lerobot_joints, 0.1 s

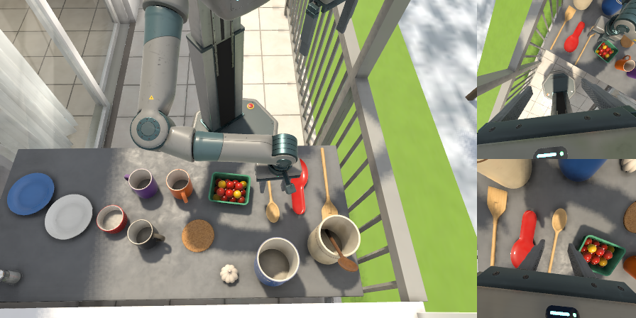R joints 55 43 -67 98 -115 91 -100, 597 -280 929, 0 -1 -100, -52 -85 1, 60. L joints 145 6 -124 113 -39 56 -107, 442 -21 1298, 0 0 -100, 0 -100 0, 128. Torso joints 865. Camera 817 -596 1867, -36 28 -89, 61 79 0
{"right_j1.pos": 54.9, "right_j2.pos": 43.4, "right_j3.pos": -67.0, "right_j4.pos": 97.7, "right_j5.pos": -115.5, "right_j6.pos": 90.9, "right_j7.pos": -99.6, "right_grip.pos": 47, "left_j1.pos": 145.2, "left_j2.pos": 5.8, "left_j3.pos": -124.3, "left_j4.pos": 113.0, "left_j5.pos": -38.6, "left_j6.pos": 56.5, "left_j7.pos": -107.1, "left_grip.pos": 100, "t1.pos": 865.2}

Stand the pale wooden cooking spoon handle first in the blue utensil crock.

{"right_j1.pos": 52.4, "right_j2.pos": 42.3, "right_j3.pos": -67.8, "right_j4.pos": 94.8, "right_j5.pos": -118.2, "right_j6.pos": 87.3, "right_j7.pos": -98.6, "right_grip.pos": 47, "left_j1.pos": 145.2, "left_j2.pos": 5.8, "left_j3.pos": -124.3, "left_j4.pos": 113.0, "left_j5.pos": -38.6, "left_j6.pos": 56.5, "left_j7.pos": -107.1, "left_grip.pos": 100, "t1.pos": 865.3}
